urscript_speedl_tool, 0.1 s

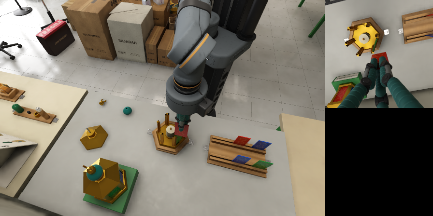R 54 501 272, 1 100 -1, 97 -1 26, 7. Base. Camera 718, -2 83 56, 100 2 0

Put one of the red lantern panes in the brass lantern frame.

speedl(in_tool([0.066, -0.107, 0.004, 0.00, 0.00, 0.00]), a=5)
rq_move(255)
set_base([0.000, 0.000, 0.00])
